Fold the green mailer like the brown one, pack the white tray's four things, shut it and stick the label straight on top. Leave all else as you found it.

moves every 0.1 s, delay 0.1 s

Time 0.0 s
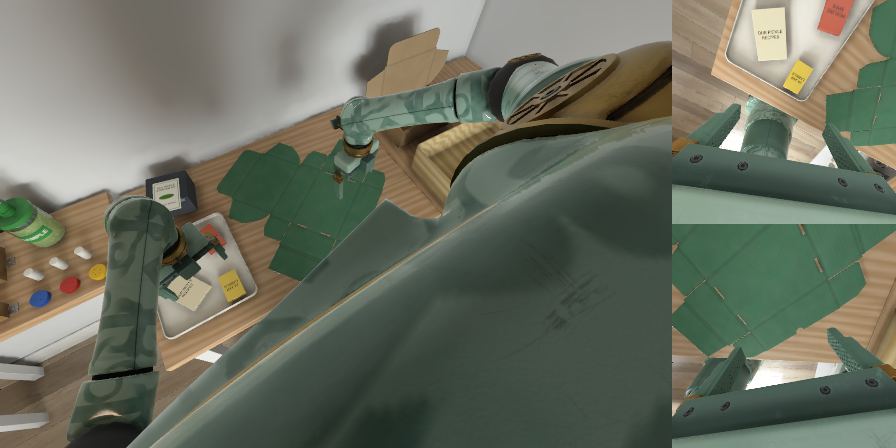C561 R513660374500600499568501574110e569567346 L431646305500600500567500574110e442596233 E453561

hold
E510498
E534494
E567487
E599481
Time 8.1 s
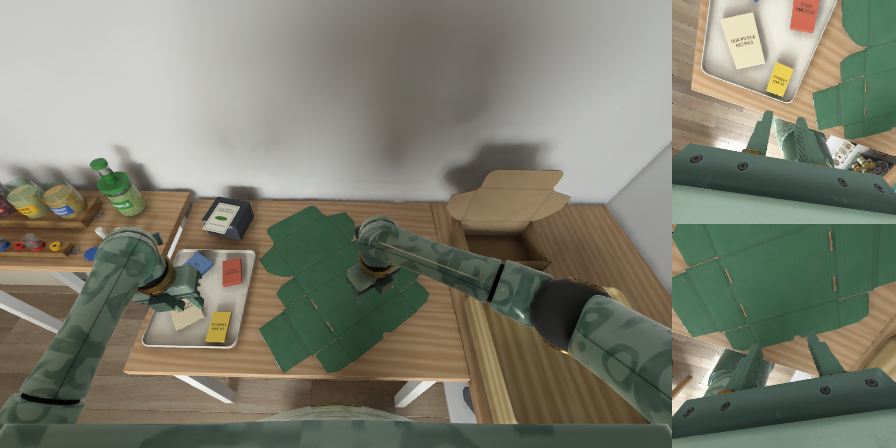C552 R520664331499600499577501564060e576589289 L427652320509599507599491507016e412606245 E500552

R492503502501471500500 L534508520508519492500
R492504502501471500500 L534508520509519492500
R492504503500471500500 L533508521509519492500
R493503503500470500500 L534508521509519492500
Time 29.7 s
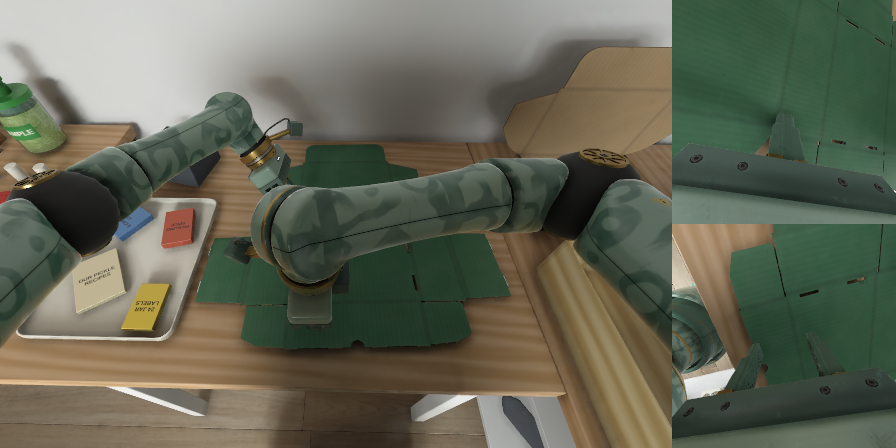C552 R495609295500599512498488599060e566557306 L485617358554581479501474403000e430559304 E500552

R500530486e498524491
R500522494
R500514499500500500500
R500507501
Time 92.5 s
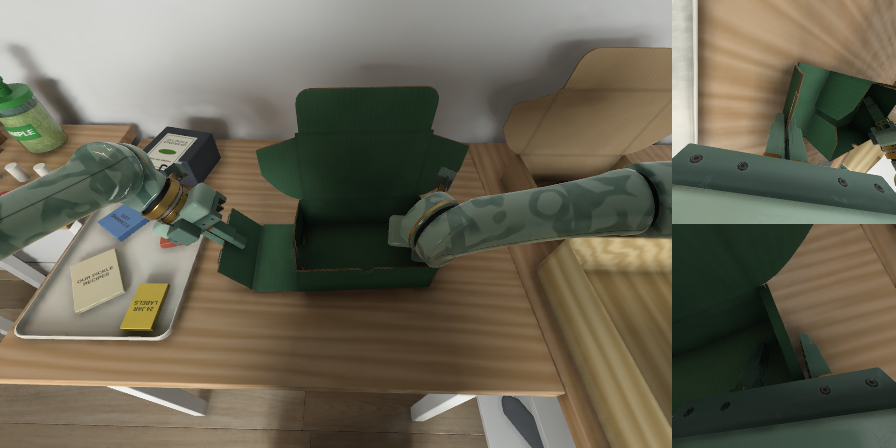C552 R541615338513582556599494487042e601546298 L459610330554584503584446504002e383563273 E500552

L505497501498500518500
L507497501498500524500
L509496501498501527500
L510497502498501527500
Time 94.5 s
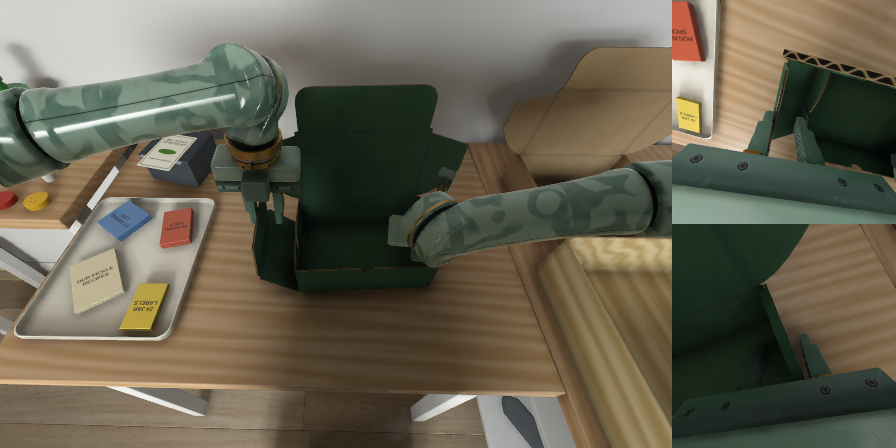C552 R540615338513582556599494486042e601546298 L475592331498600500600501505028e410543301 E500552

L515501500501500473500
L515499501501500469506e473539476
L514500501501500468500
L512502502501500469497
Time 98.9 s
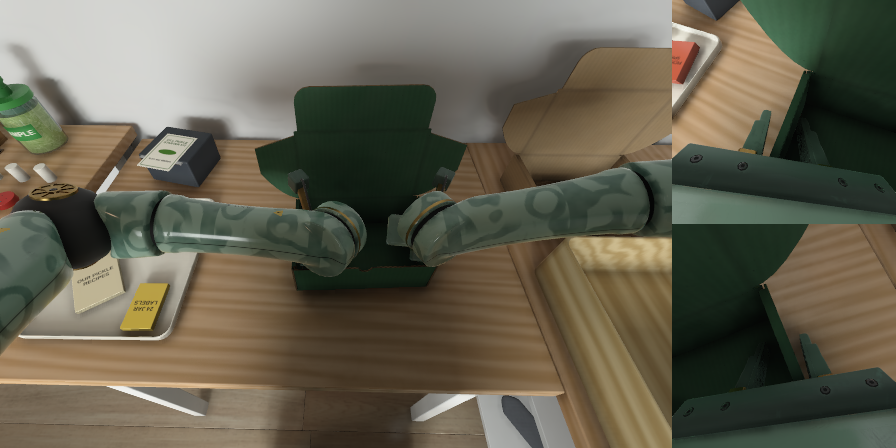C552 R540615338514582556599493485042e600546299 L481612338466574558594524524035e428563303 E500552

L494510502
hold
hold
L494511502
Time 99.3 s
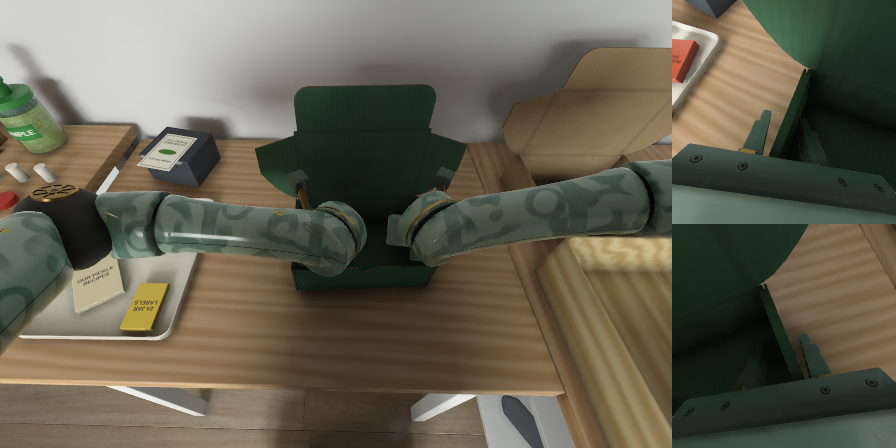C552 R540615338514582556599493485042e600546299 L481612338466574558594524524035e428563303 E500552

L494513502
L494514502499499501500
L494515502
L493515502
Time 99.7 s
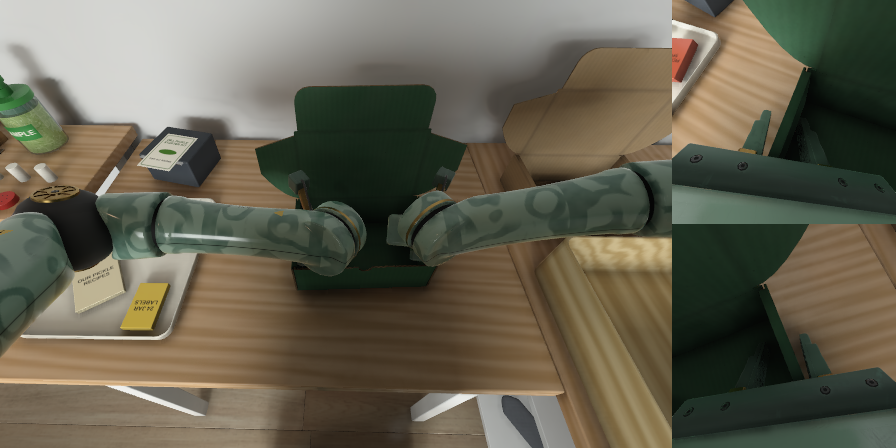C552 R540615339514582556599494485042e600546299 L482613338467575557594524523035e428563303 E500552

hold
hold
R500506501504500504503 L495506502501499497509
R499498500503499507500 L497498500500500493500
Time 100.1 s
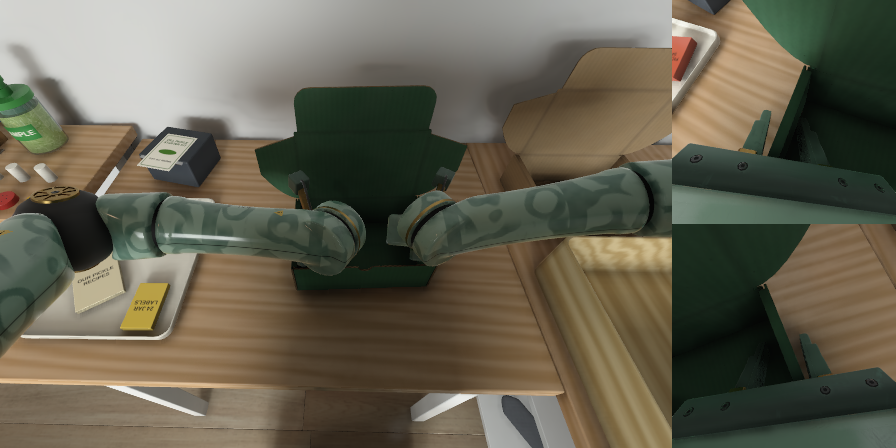C552 R540615338512582555599495485045e601546298 L482613337468576556595523524044e428563302 E500552

R501485496500495504500 L500485495496506489500
R503472493496490500500e515476493 L504472488490513485500
R505461489488488499500 L502462483483513485500
R509459486481489502500 L493462483478509487540
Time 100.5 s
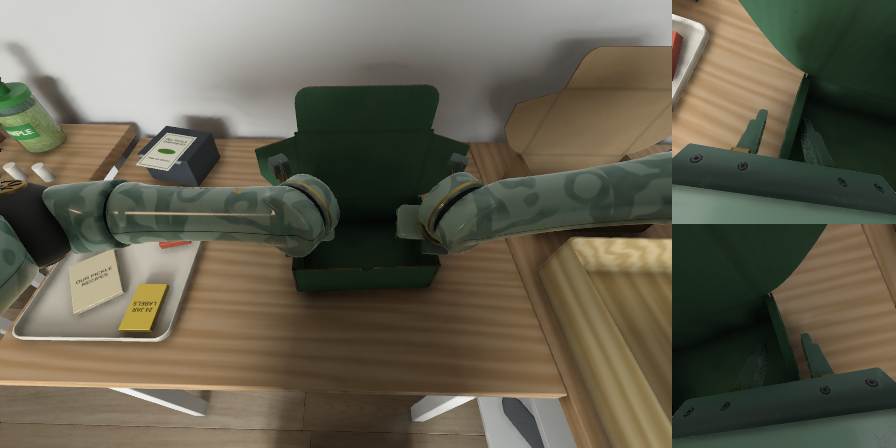C552 R541604335504588548600497497045e608536295 L482603333489588547599507509044e416557300 E500552

R517464483480491510500 L473473486479502490540
R525472481482493517500 L452487489483496495525
R531478479485494521500 L439495491485493498500e452493472
R532482480486494521500 L433499492486492498500
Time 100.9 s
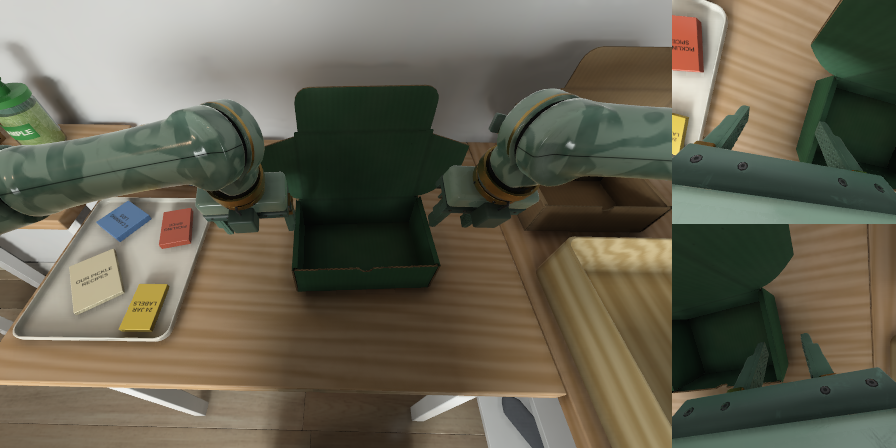C552 R551591327480595523598519507045e625531278 L464595328497597523599500511099e398551292 E500552

R525488485490496517500 L431502491488491498500
R515492491494497511500 L431505490491490499500
R507497496496499505500 L431509488496487500500
R502499499 L432512486500485501500
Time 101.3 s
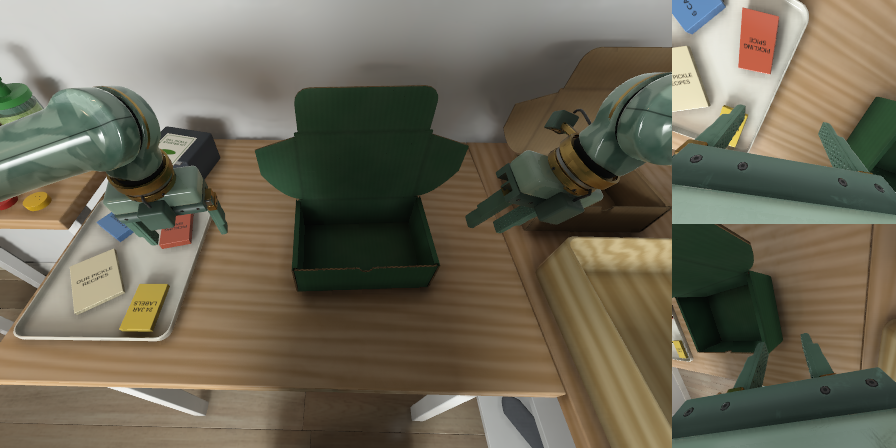C552 R559587323462592512593537509045e632533266 L434597324497599511597500526099e379548274 E500552

R500500499 L433513485502485501500
L435512486502485501500
L439511488502486501500
L446510489502488501500
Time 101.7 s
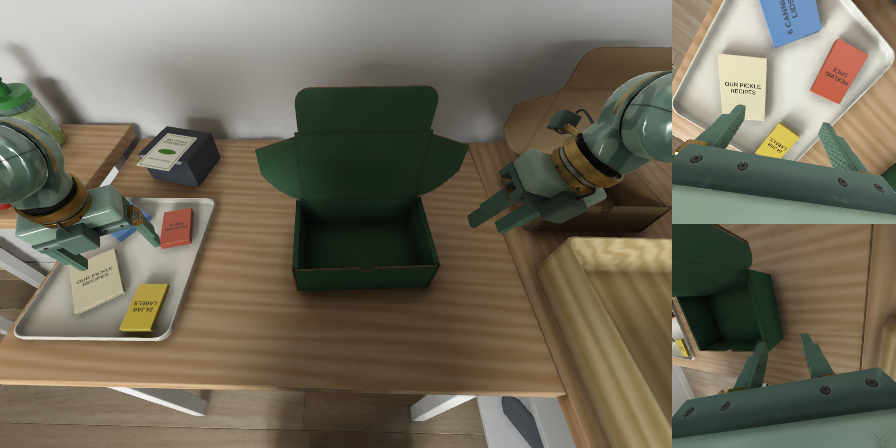C552 R559587323462592511593537508045e632533267 L406603318493599512589500546099e368544253 E500552

L462507492502491501500
L477504495501494501500
L490502498
L497501499
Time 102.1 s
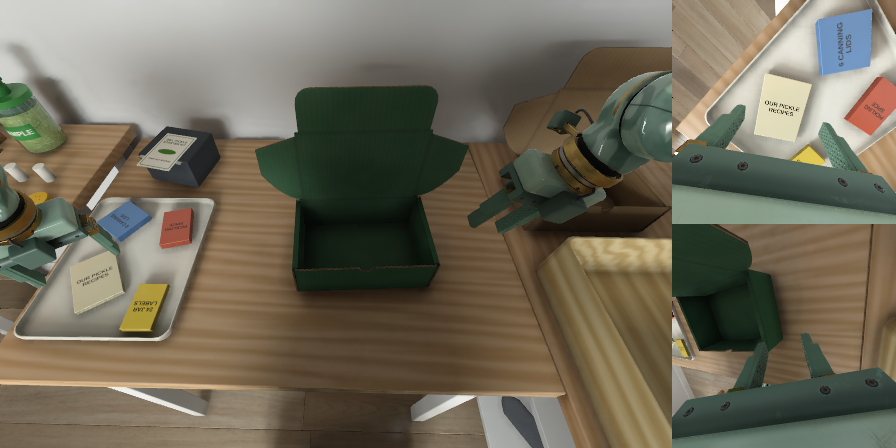C552 R559587323463592511593537508045e632533267 L395605316491599513584500555099e366541245 E500552

hold
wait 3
R500500499 L500499499
R501499498 L501499499
R501499498 L501499499
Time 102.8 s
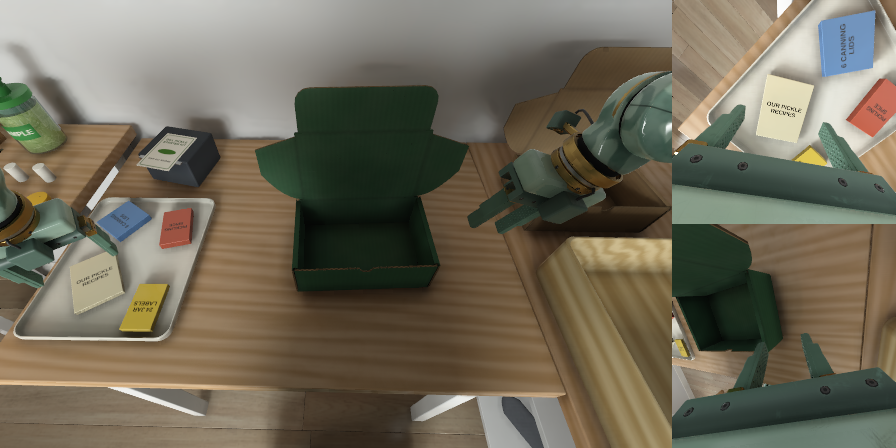C552 R559587322463592511593537508045e633533266 L395605315491599513584500554099e366541245 E500552

hold
hold
L499505500
R500500499 L499510500501500500490
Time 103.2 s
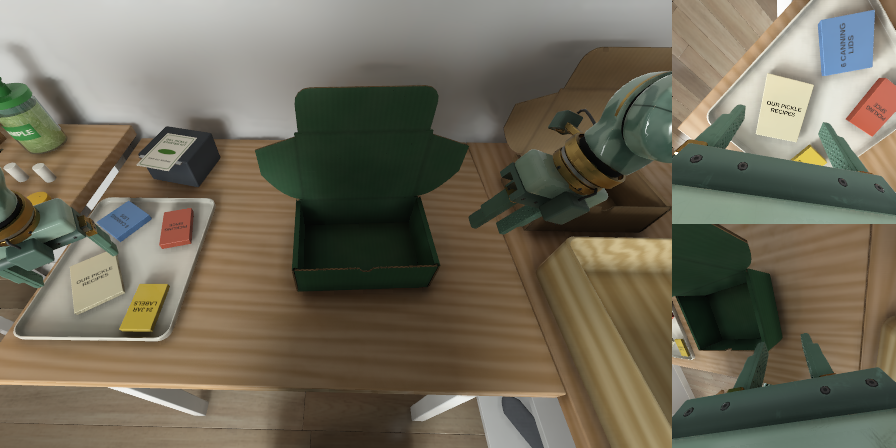C552 R559587322463592511593537508045e633533266 L395606315491599513584500554099e366541245 E500552

L499517500
L498522501
L499521501
L500518500
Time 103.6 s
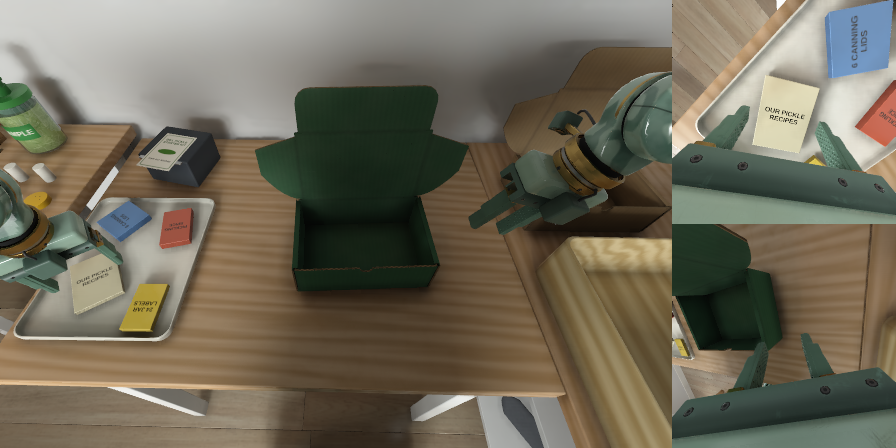C552 R559587322463592511593537508045e633533266 L394614316491599514584500554089e366543246 E500552

L500514499
L500510499
hold
L500504499
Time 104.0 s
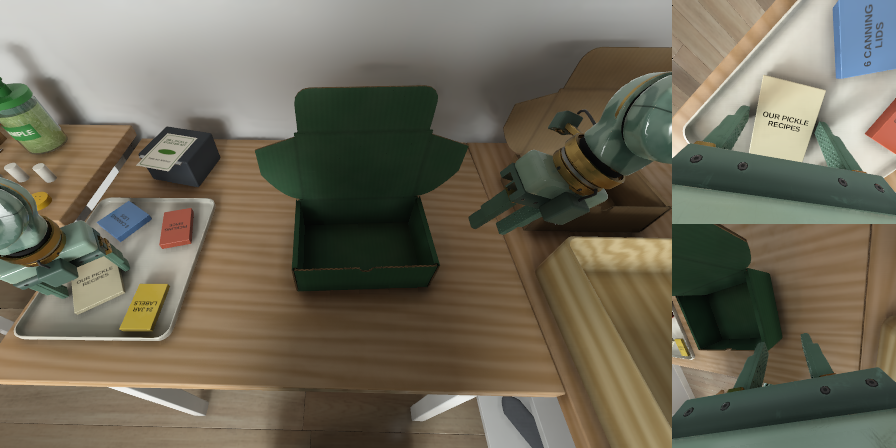C552 R559588322462592511593537508045e633533266 L394618316491599514584500555089e366544247 E500552

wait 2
L500502499500501500497
L500500499
L500500499500500500497
hold
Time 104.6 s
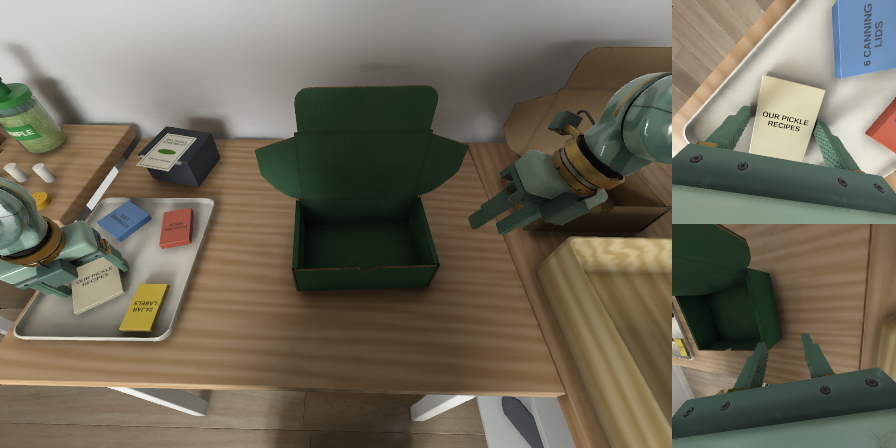C552 R559587322463592511593537508045e633533266 L394617316491599514584500554083e366544247 E500552

L500500500500500500497
hold
L500500500500500500497
hold
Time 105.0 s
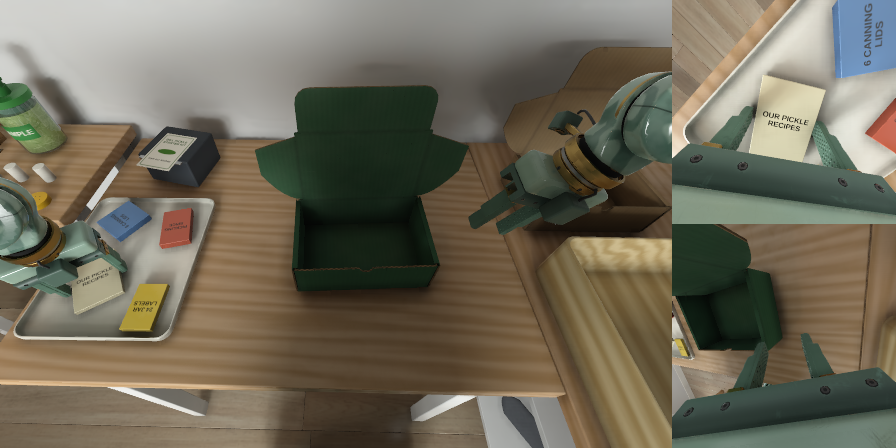C552 R559587322463592511593537508045e633533266 L394617316491599514584500554077e366544247 E500552

L500500499500500500497
hold
L500500500500500500497
hold
L500496500
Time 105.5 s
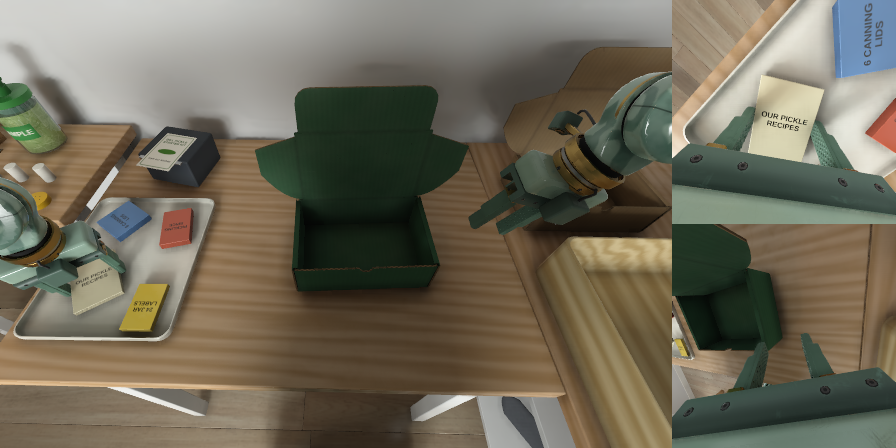C552 R559587322463592511593537508045e633533266 L394617316491599514584500554075e366544247 E500552

L502489500
L508478501500501500500
L517466502500502499500
L533466504499505499500
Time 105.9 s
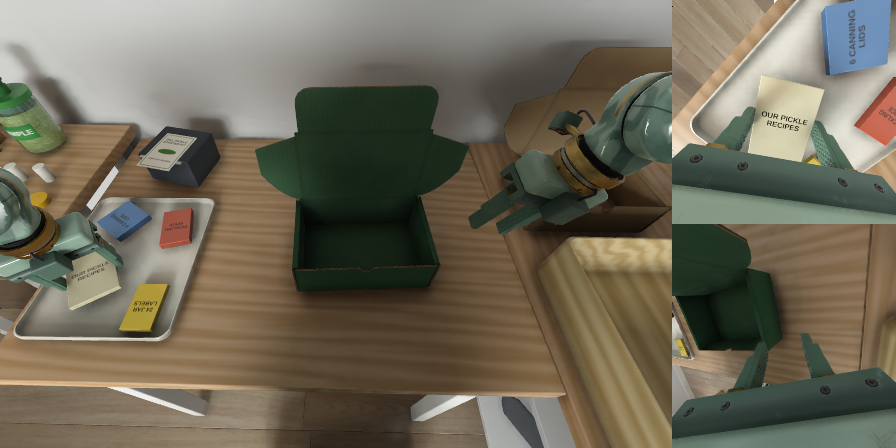C552 R559587322463592511593537508045e633533266 L398609316491599514585500553074e366543247 E500552

L551476506498510499500
L563485507497513499500
L566488508497514499500
L567488508497514499500
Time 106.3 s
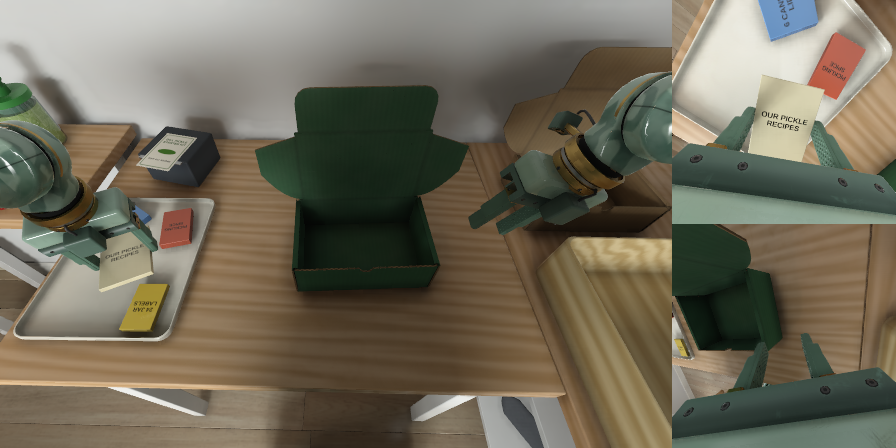C552 R559587322463592511593537508045e633533266 L423600319495599512593500538074e373548263 E500552

L567488507497514499500
L566489507497514499500
L566489508497514499500
L566489508497514499500
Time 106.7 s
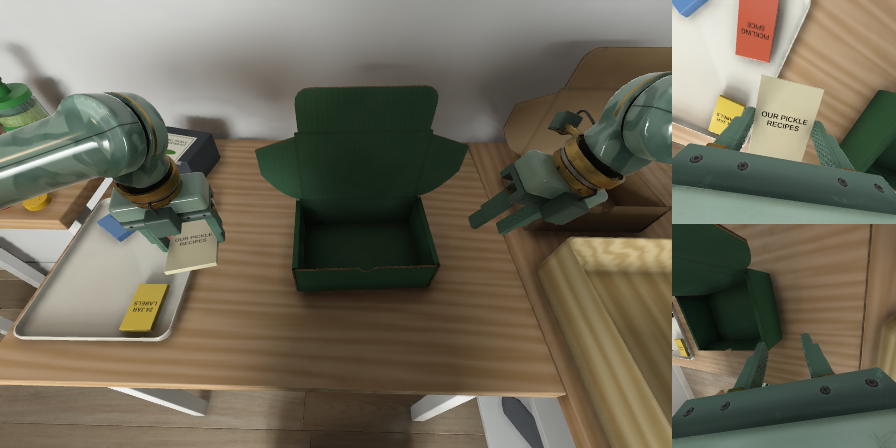C552 R559587322463592511593537508045e633533266 L452596323498600508598501517074e389550285 E500552

L566490507498513499500
L566493507500510499500
L567496507503505499500e556500529
L568499507506501499500e559502523
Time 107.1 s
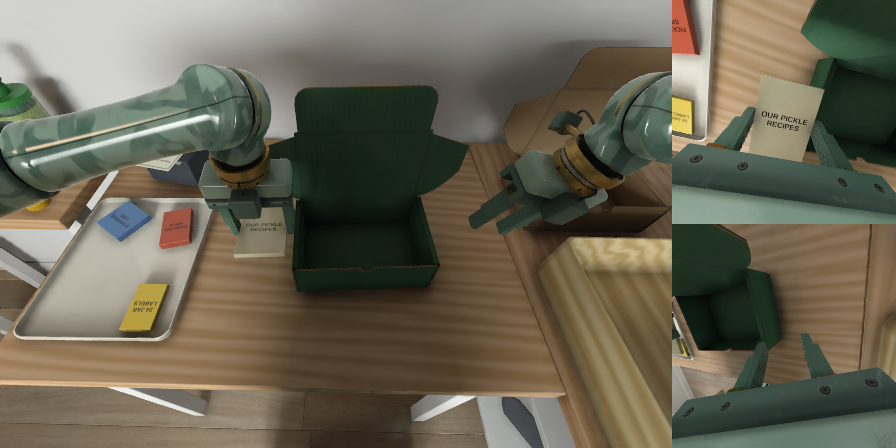C552 R559587322463592511593537508045e633533266 L480593326499600508600501503074e413548301 E500552

L567500507506500499500e560501518
L560507507506500499500e556506511
L549520507505500499500e546516503
L535532507e534525497
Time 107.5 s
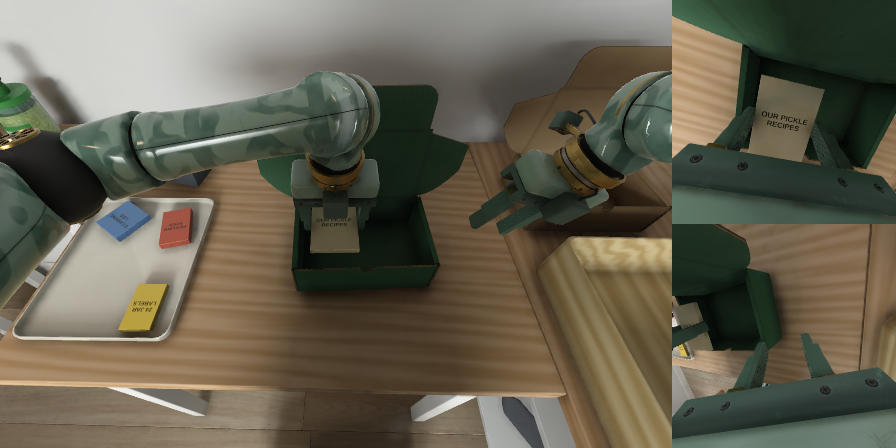C552 R559587322463592511593537508045e632533266 L506596330499599515600501503074e436550306 E500552

L520541507e521531492
L510541505e511530491
L505533503
L502525502
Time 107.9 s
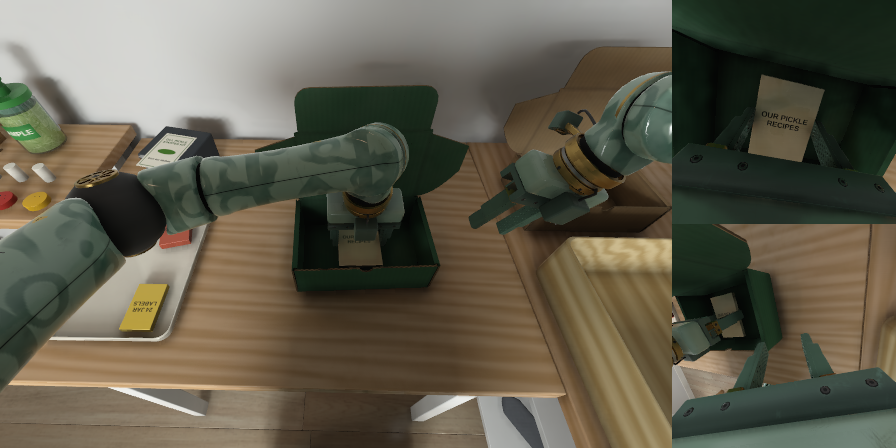C552 R559587322463592511593537508045e633533266 L513612332499599515600500503074e444561303 E500552

L500519501
L499512500
L499505500501500500500
hold
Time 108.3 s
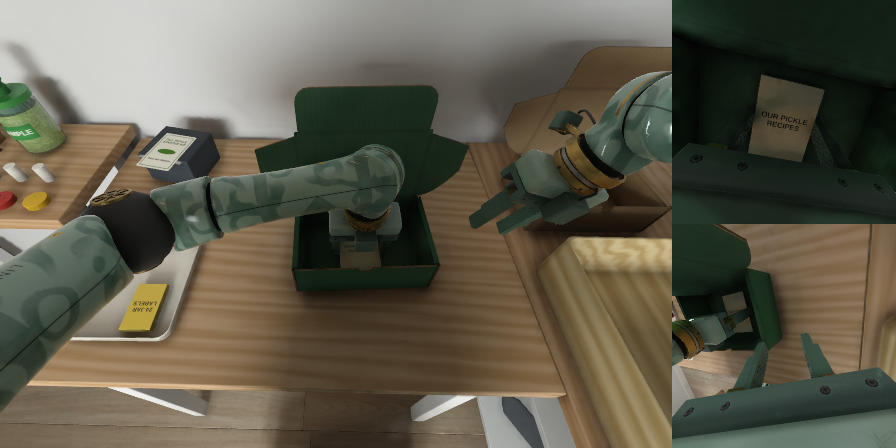C552 R559587322463592511593537508045e633533266 L513618332500599516600500503075e444565302 E500552

hold
L499501500500500500514
L499500500
hold
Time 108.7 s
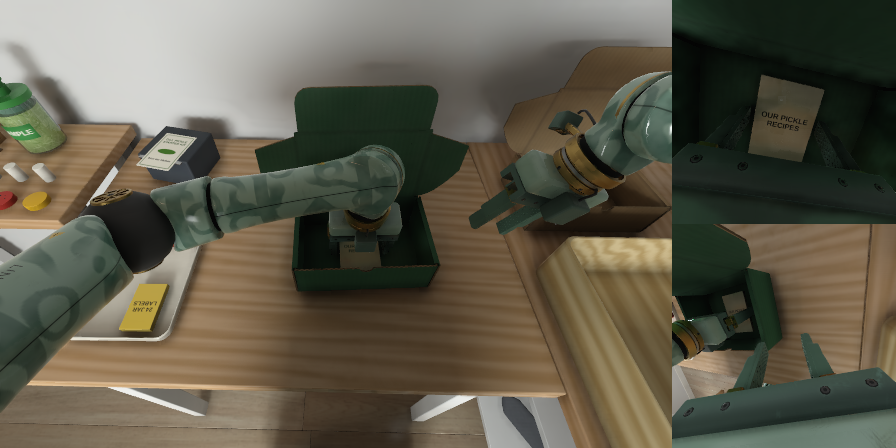C552 R559587322463592511593537508045e633533266 L513618332500599516600500503089e444565302 E500552

hold
hold
L498493499
L497484498
L494469497
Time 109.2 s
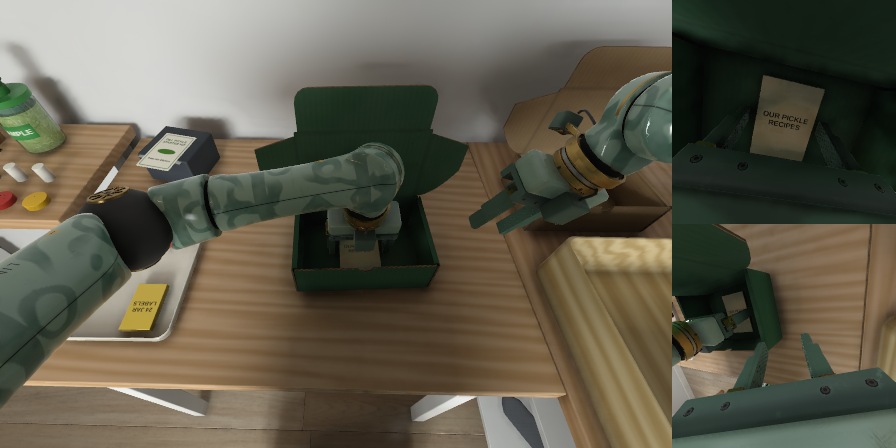C552 R559587322463592511593537508045e633533266 L512614332500599516600500503089e443563303 E500552

L490457496500500500507
L479452494499501500500
L465455492497503500500
L450471492496506500500e452484497
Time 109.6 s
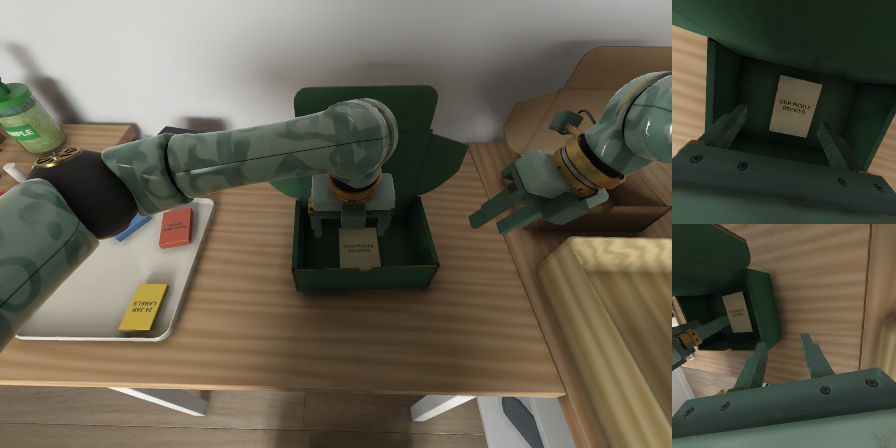C552 R559587322462592511593537508045e632533266 L503596329501599515600499501096e433550306 E500552

L439489492495509501500e444498489
L434499492494510501500e442504482
L433501494494510501500e443504476
L433504496495510501500e446506471
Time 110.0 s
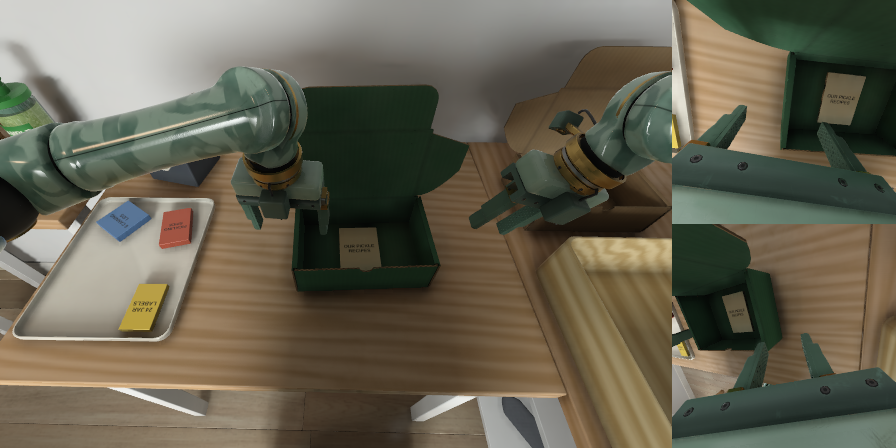C552 R559587322462592511593537508045e633533266 L477593326502600508599499487096e409551299 E500552

L434507499497510501500e450509468
L434511504499510500500
L434512508500509500500
L436511513502509500500
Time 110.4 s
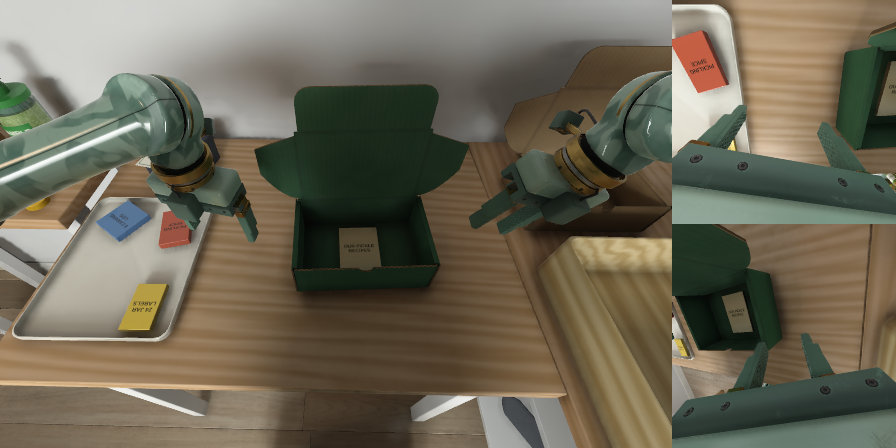C552 R559587322462592511593537508045e633533266 L448597328503600506596499472096e389555283 E500552

L438510519503510499500
L438509523505510499500
L438508525505509498500
L439508525505509498500e489505480
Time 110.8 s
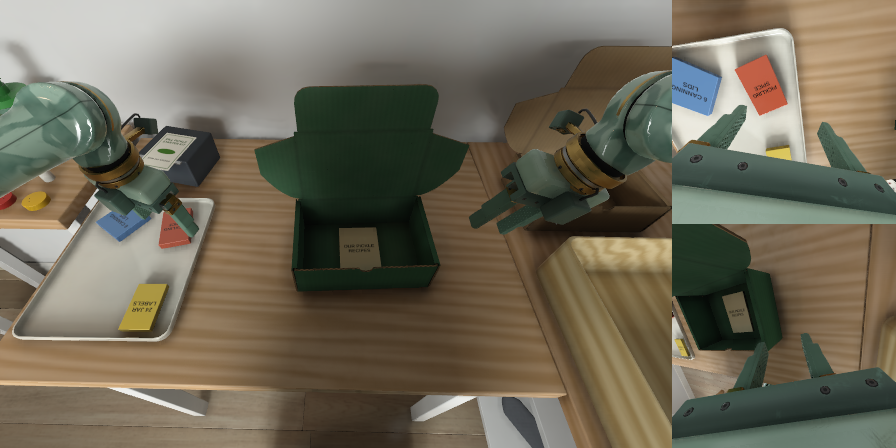C552 R559587322462592511593537508045e633533266 L422601337507599510591498459096e379556271 E500552

L441507525506510498500e494506486
L445507523506509499500
L453506520505507499500
L467504514503505500500
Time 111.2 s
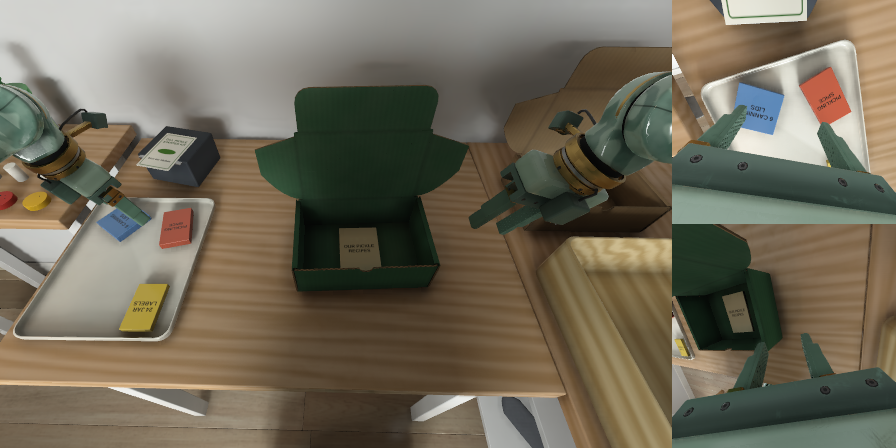C552 R559587322463592511593537508045e633533266 L398604347511598516585499447096e378558267 E500552

L480502509502503500500
L492501505
L498500501
hold
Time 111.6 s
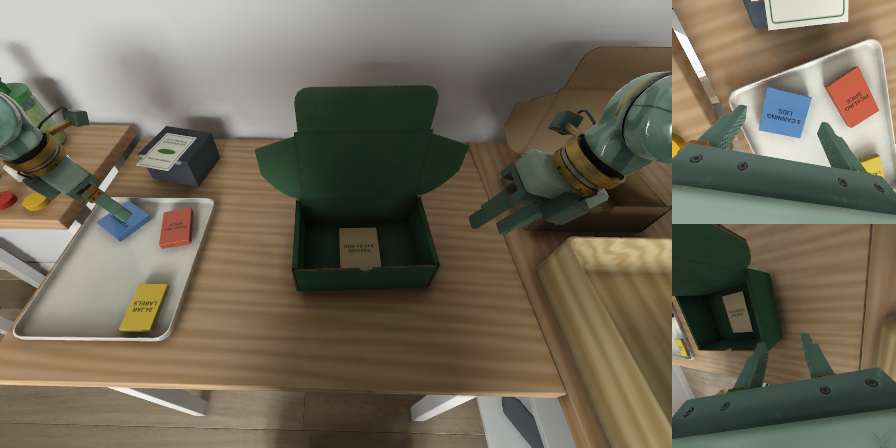C552 R559587322463592511593537508045e633533266 L393605349512598517583500445096e378559268 E500552

hold
L502507500500501500500
L502515500500501500490
L502522500
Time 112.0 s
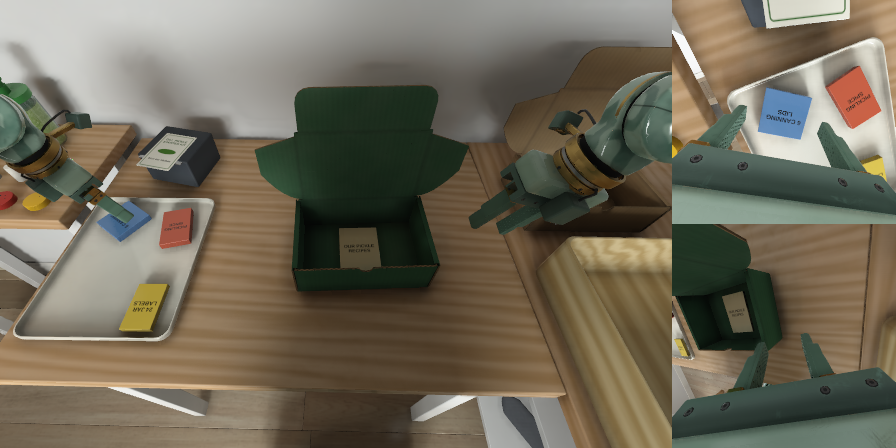C552 R559587322463592511593537508045e633533266 L393608349512598517583500444086e378560268 E500552

L502524500
L501520500
L500514499
L500507499500500501500
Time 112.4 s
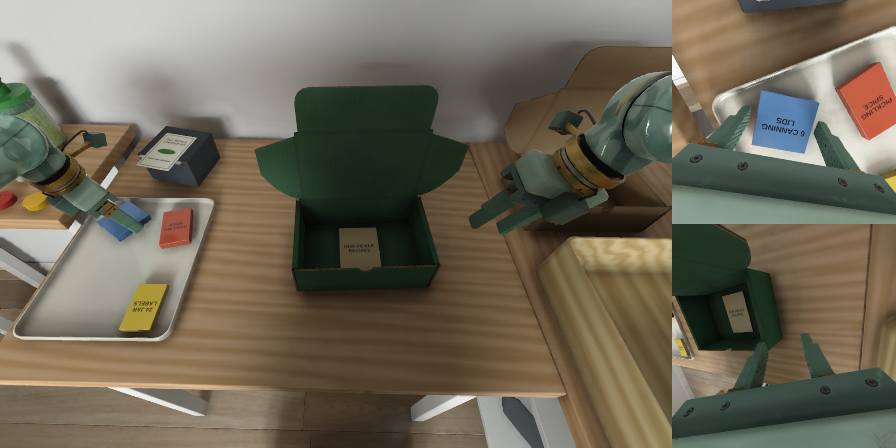C552 R559587322463592511593537508045e633533266 L393617349512598517583500444085e380563267 E500552

hold
hold
L500501500500500500497
L500500500
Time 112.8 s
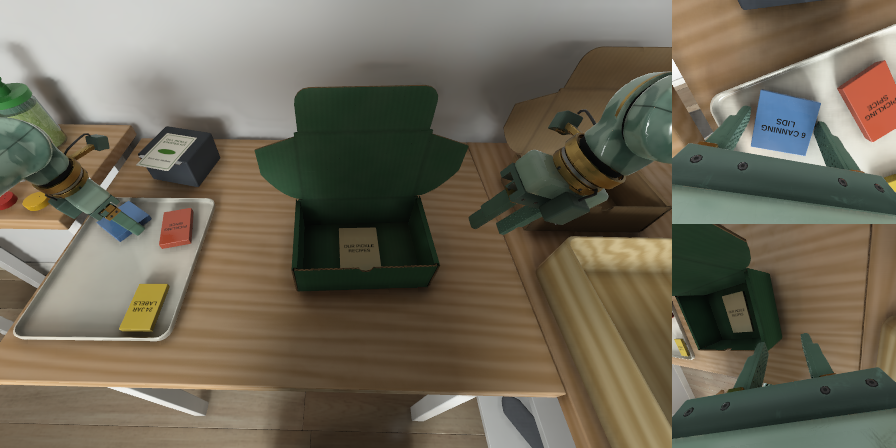C552 R559587322463592511593537508045e633533266 L393617349511598517583500444083e380563268 E500552

L500500500500500500497
hold
L500500500500500500497
hold
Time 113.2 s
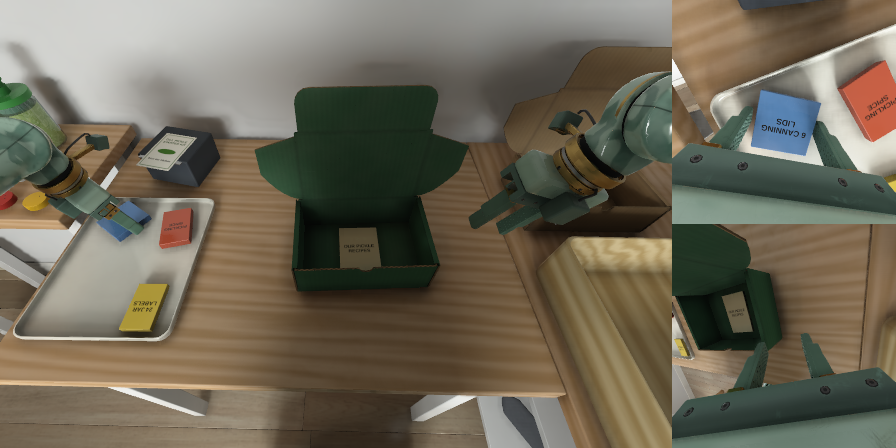C552 R559587322463592511593537508045e633533266 L393617349511598517583500444077e380563268 E500552

L500500500500500500497
hold
L500500499500500499497
hold
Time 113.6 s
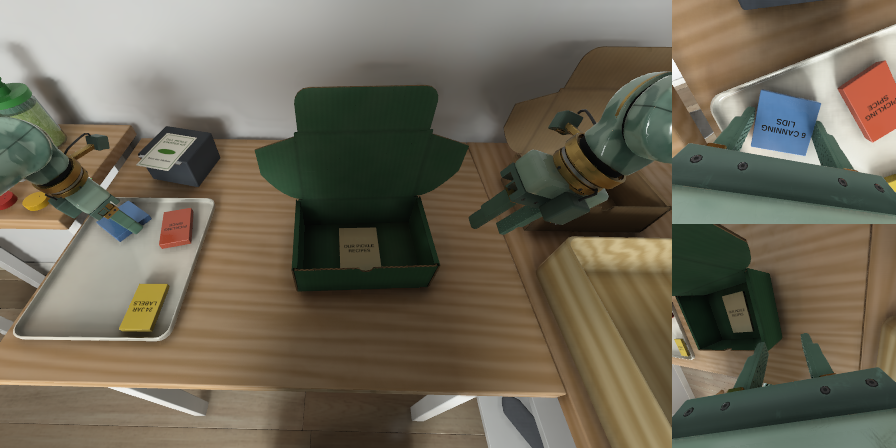C552 R559587322463592511593537508045e633533266 L393617349512598517583500444072e380563268 E500552

L500500500500500500497
L501499500
L502492499
L505483498
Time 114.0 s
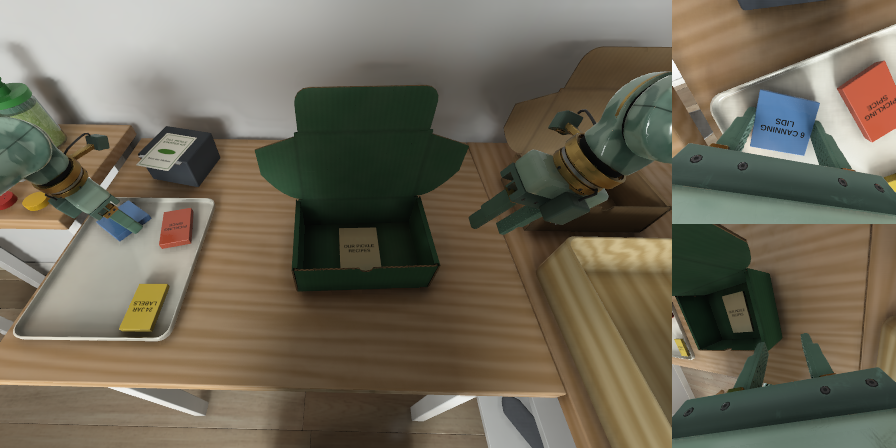C552 R559587322463592511593537508045e633533266 L394616349511598517583500444071e380563267 E500552

L512471494500499500500
L522465489499496500500
L540472483497491501500
L555483477495487502500
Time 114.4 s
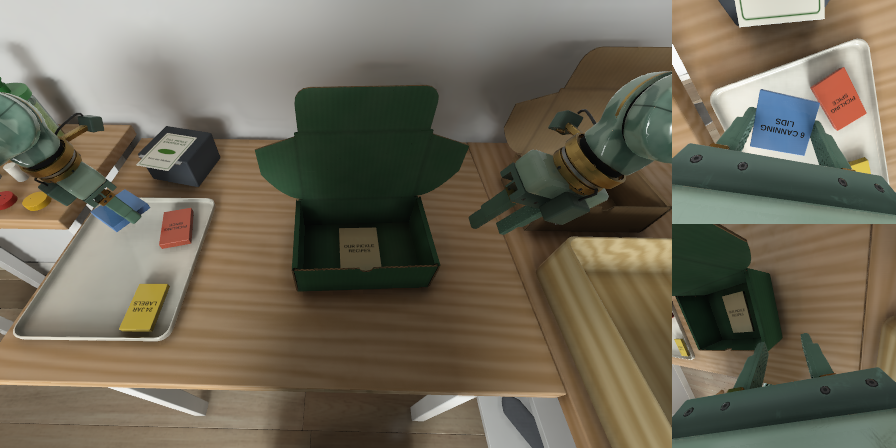C552 R559587322463592511593537508045e633533266 L404604345509598517586500450071e378558267 E500552

L563489473494485502500
L564491472493485502500
L564491472493485502500
L564491474494484502500
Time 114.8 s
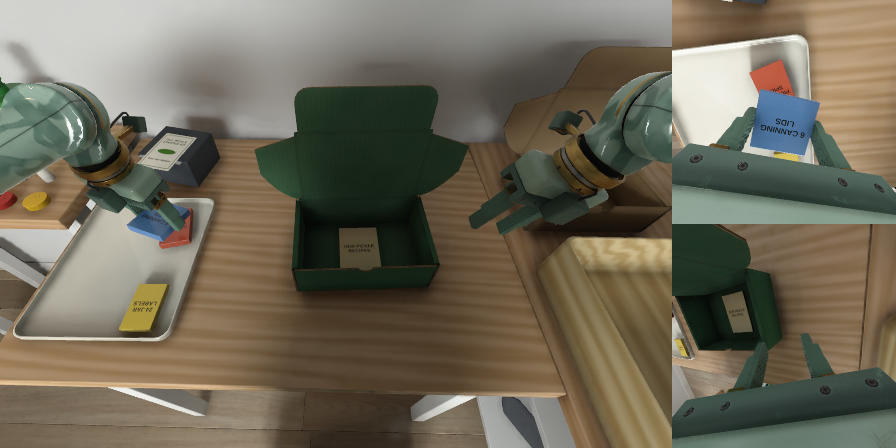C552 R559587322463592511593537508045e633533266 L431600334503599510595500470071e382557275 E500552

L565490478495484501500
L566489483497485500500
L567488488498485500500
L568488493500485500500e547489538
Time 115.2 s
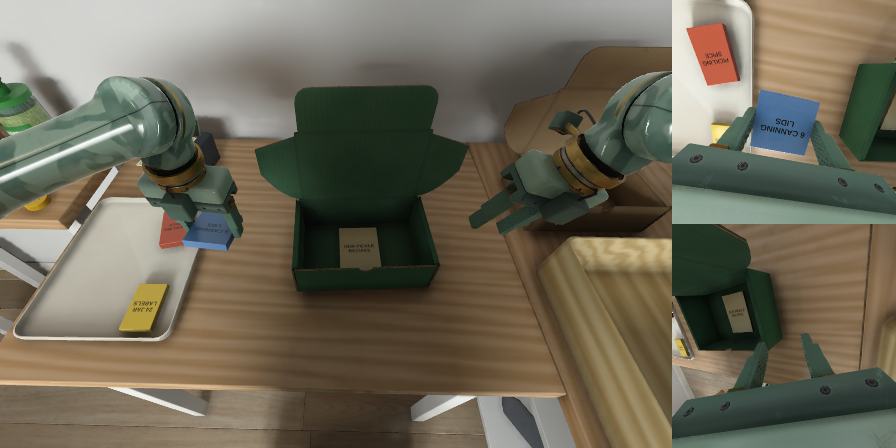C552 R559587322463592511593537508045e633533266 L459595327500600506600500493071e396552290 E500552

L568491498503490500500e552493534
L568495501505495500500e555496529
L568498504507499499500e558499523
L567501506508500499500e559502516
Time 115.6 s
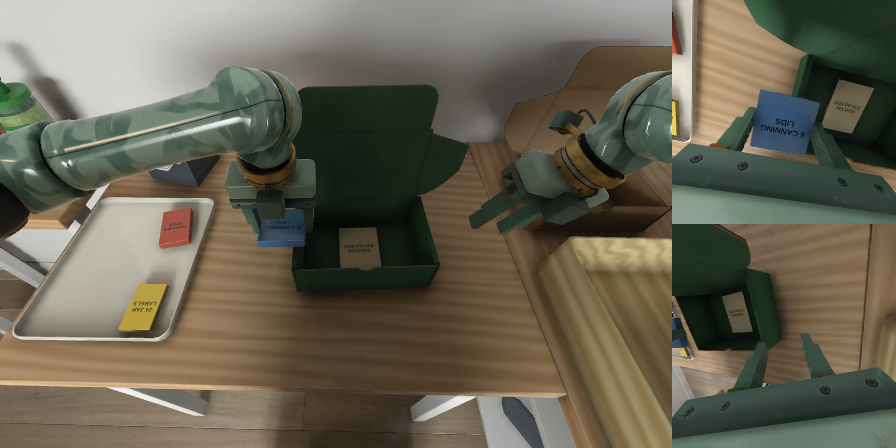C552 R559587322463592511593537508045e633533266 L488593327499599512600501503071e419549303 E500552

L561508507508500499500e556508509
L552518507507501499500e549516503
L536531507e535525497
L521540507502500499500e521530492
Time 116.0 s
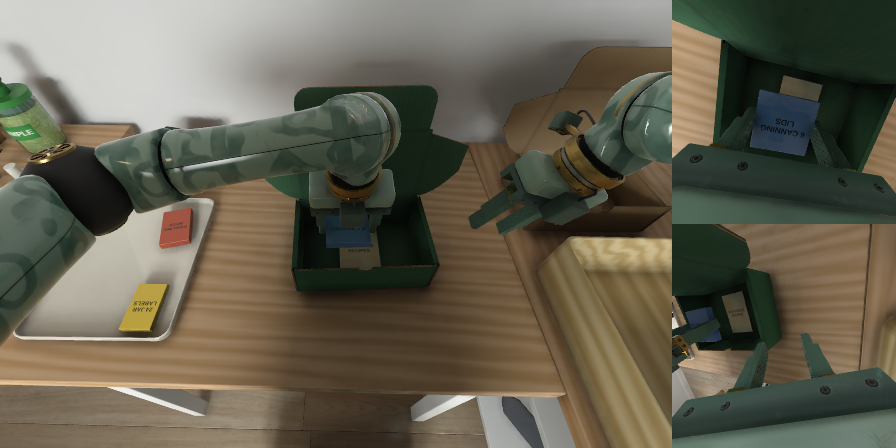C552 R559587322463592511593537508045e632533266 L510601330499598520600501503071e440555305 E500552

L510537505e511527491
L505529503
L502522502
L500516500501501500500
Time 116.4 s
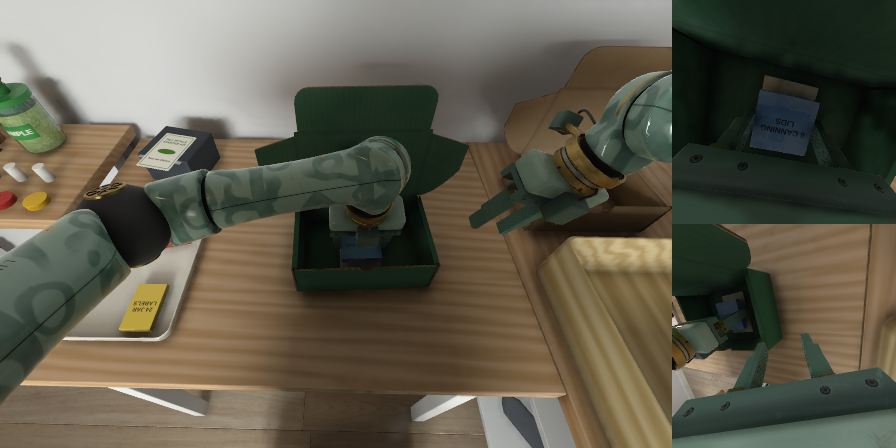C552 R559587322463592511593537508045e633533266 L513614332499598520600500504071e444564302 E500552

L500508499
hold
hold
L499502499499500500514
L499500499
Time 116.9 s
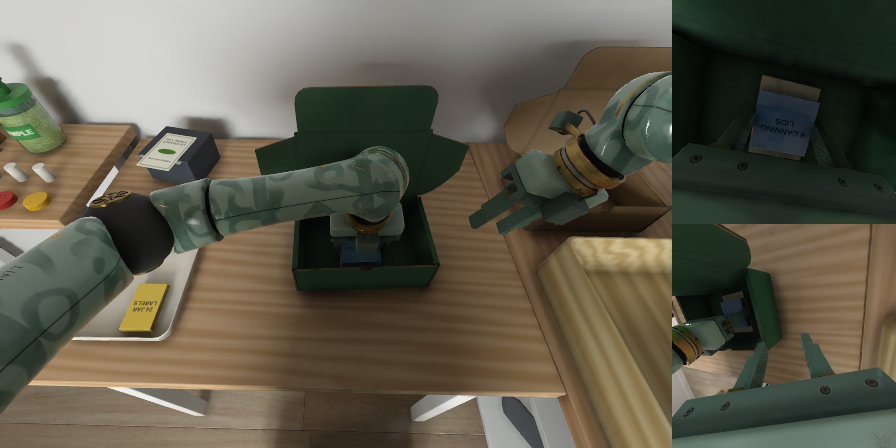C552 R559587322463592511593537508045e633533266 L513616332499598521600500503071e444565302 E500552

hold
L500499500
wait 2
L500499500
hold
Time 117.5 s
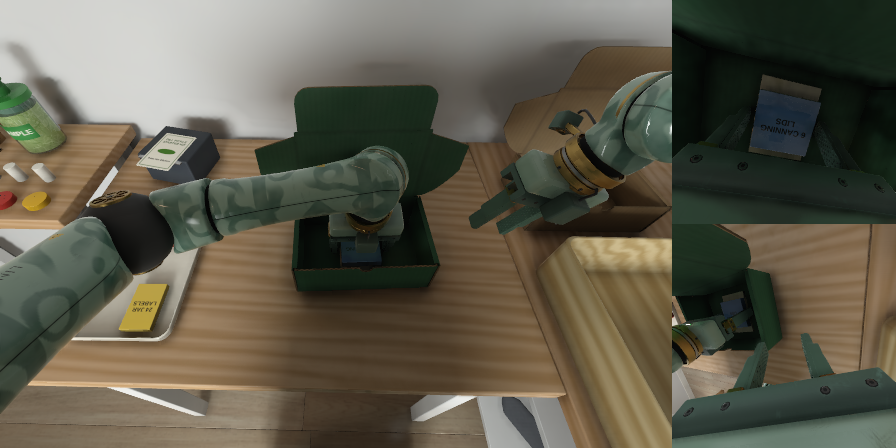C552 R559587322463592511593537508045e633533266 L513616332499598521600500503085e444565302 E500552

L499498500
hold
hold
hold
L499493499
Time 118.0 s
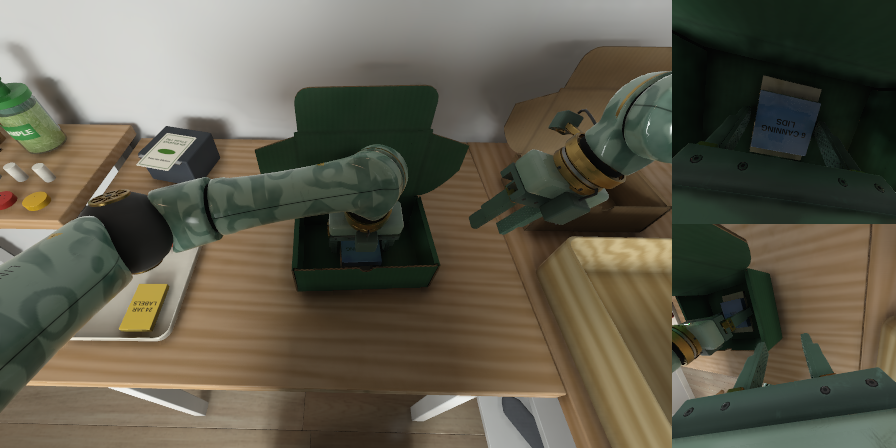C552 R559587322463592511593537508045e633533266 L513615332499598521600500503085e444565302 E500552

L497484498
L493470496
L489459494500500500494
L475456493498499500500
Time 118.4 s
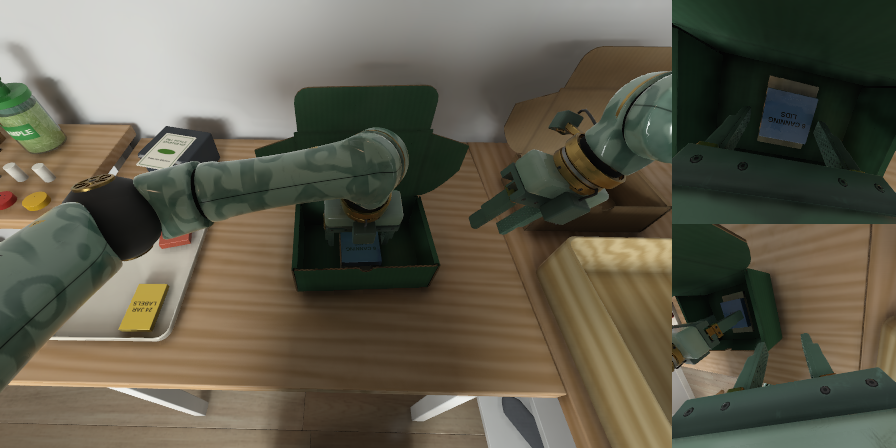C552 R559587322462592511593537508045e633533266 L510603331500598521600500503079e440557305 E500552

L460462493496497500500
L446477492494496500500e451484496
L438491492492496500500e444495489
L434499493491496500500e442499483
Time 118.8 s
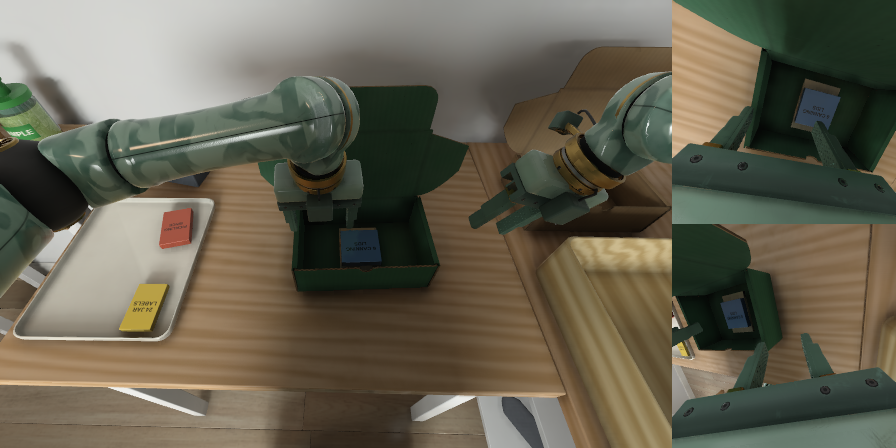C552 R559587322462592511593537508045e633533266 L489593328500599514600499508079e420550303 E500552

L434502495492495500500e444500477
L434505497494495500500e447502472
L434508500497495500500e451505468
L435512506499495500500e457507467
